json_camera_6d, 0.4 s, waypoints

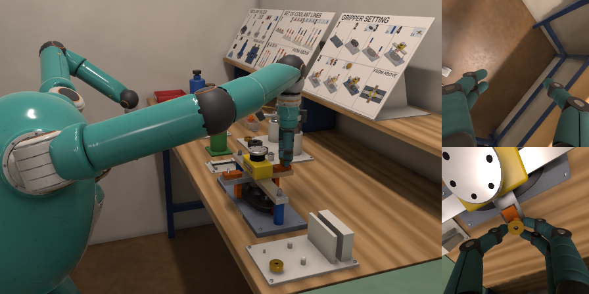R 173 30 1048, 2 94 35, 12 -35 93, 20, tips 0 -20 146, 12 20 147, -12 15 146. L -316 3 1605, 9 76 65, 53 -59 61, 94, tips 0 56 146, 12 -54 147, -12 -55 147. Base. Camera 1417, -1 -94 -35
{"right": {"position": [0.173, 0.030, 1.048], "rotation": [-0.993, -0.026, 0.114, 0.116, -0.349, 0.930], "gripper": 0.020, "thumb": [0.000, -0.020, 0.146], "index": [0.012, 0.020, 0.147], "middle": [-0.012, 0.015, 0.146]}, "left": {"position": [-0.316, 0.003, 1.605], "rotation": [-0.845, -0.282, 0.454, 0.526, -0.588, 0.614], "gripper": 0.094, "thumb": [0.000, 0.056, 0.146], "index": [0.012, -0.054, 0.147], "middle": [-0.012, -0.055, 0.147]}, "base": [0.000, 0.000, 0.000]}

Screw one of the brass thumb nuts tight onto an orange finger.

{"right": {"position": [0.170, 0.025, 1.049], "rotation": [-0.725, 0.256, -0.639, -0.688, -0.245, 0.683], "gripper": 0.028, "thumb": [0.000, -0.023, 0.146], "index": [0.012, 0.023, 0.147], "middle": [-0.012, 0.019, 0.146]}, "left": {"position": [-0.316, 0.003, 1.605], "rotation": [-0.845, -0.281, 0.454, 0.526, -0.589, 0.614], "gripper": 0.094, "thumb": [0.000, 0.057, 0.146], "index": [0.012, -0.054, 0.147], "middle": [-0.012, -0.055, 0.147]}, "base": [0.000, 0.000, 0.000]}
